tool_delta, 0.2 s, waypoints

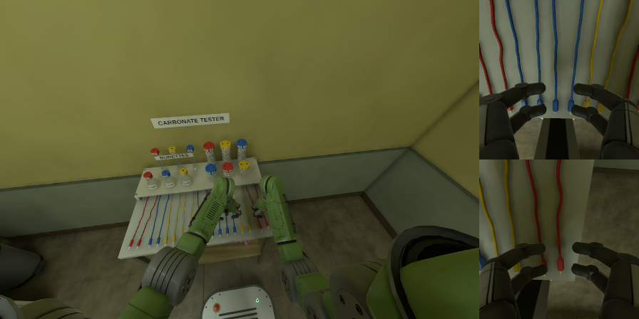R 130 794 368, 0 100 0, 98 0 22, 36, tips 18 -26 131, 18 26 130, -18 26 130, -18 -26 131. L -63 778 349, 0 100 0, 99 0 14, 38, tips 18 27 131, 18 -27 131, -18 -27 131, -18 27 131. Base. Camera 834, 0 73 69, 100 0 0

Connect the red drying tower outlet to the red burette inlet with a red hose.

R499500515500500498488t500505500i500495500m500495500r500505500 L500500500t500500499i500500500m500500500r500500500 B500500500
